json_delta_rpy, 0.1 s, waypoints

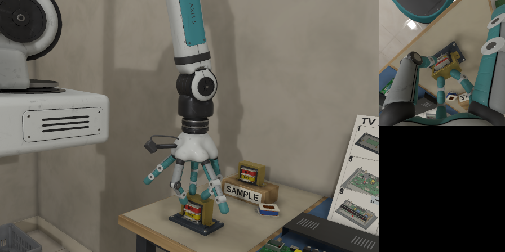R 404 -84 76, 4 0 -100, 100 4 4, 38, tips 0 -29 146, 112 -37 129, 18 20 144, -17 19 144, -112 -36 129. Base. Camera -153 -565 360, 73 66 -17, 68 -73 6

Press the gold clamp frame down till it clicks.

{"arm": {"position": {"x": -5.7, "y": 0.2, "z": -14.0}, "rotation": {"roll": 0.0, "pitch": 2.3, "yaw": 0.1}, "grip": 0.31, "thumb": {"thumb_x": 0.0, "thumb_y": -0.6, "thumb_z": -0.3}, "index": {"index_x": -0.9, "index_y": 0.1, "index_z": 0.6}, "middle": {"middle_x": -2.0, "middle_y": 9.5, "middle_z": 6.0}, "ring": {"ring_x": 0.0, "ring_y": 10.5, "ring_z": 6.0}, "little": {"little_x": -0.1, "little_y": 0.1, "little_z": -0.1}}, "base": {"forward": -0.3, "left": 0.6, "turn_left": 0.0}}
